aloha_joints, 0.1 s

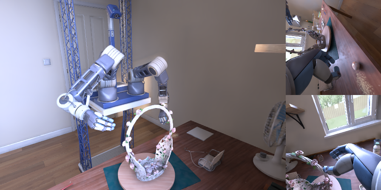R joints 15 56 -48 97 -66 -92 122, 720 -387 364, 38 82 -42, 91 -42 0, 36, tips 13 15 105, 20 63 105, 5 64 105, -9 34 56. L joints -17 67 -36 143 -49 -83 -32, 541 147 112, 41 16 -90, -35 94 1, 5, tips 14 -26 91, 15 -53 92, 5 -36 63, -8 -34 55. Torso joints 642. Camera 1270 -669 678, -74 61 -30, 64 77 0
[-0.300, 1.165, -0.623, 2.490, -0.849, -1.449, -0.561, 0.07, 0.014, -0.026, 0.091, 0.015, -0.053, 0.092, 0.005, -0.036, 0.063, -0.008, -0.034, 0.055, 0.259, 0.972, -0.831, 1.697, -1.157, -1.610, 2.127, 0.45, 0.013, 0.015, 0.105, 0.020, 0.063, 0.105, 0.005, 0.064, 0.105, -0.009, 0.034, 0.056, 0.642]

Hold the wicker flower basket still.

[-0.301, 1.165, -0.622, 2.488, -0.847, -1.446, -0.559, 0.06, 0.014, -0.026, 0.091, 0.015, -0.053, 0.093, 0.005, -0.037, 0.063, -0.008, -0.034, 0.055, 0.260, 0.973, -0.831, 1.697, -1.157, -1.611, 2.127, 0.45, 0.013, 0.015, 0.105, 0.020, 0.063, 0.105, 0.005, 0.064, 0.105, -0.009, 0.033, 0.055, 0.642]
